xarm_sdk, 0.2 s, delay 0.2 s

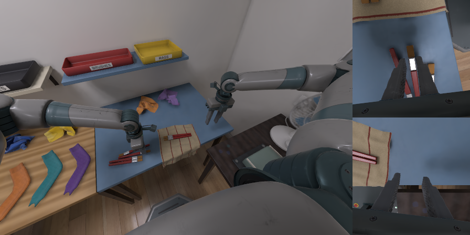R 447 -389 112, 1 7 -100, -13 -99 -8, 46. L 468 24 33, 0 0 -100, -99 14 0, 21. Base. Head -23 49. Camera 127 -32 651, 60 -25 -76, -38 -92 0
right.set_servo_cartesian([446.9, -389.5, 111.5, -175.7, 0.0, -7.6])
right.set_gripper_position(304)
left.set_servo_cartesian([467.7, 24.1, 32.7, 179.8, -0.1, -98.3])
left.set_gripper_position(142)
base.move(0.0, 0.0, 0.0)
head.move(-22.6, 49.2)

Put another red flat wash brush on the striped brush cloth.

right.set_servo_cartesian([447.0, -389.6, 111.5, -175.7, 0.0, -7.6])
left.set_servo_cartesian([468.0, 23.2, 17.8, 179.9, -0.2, -98.3])
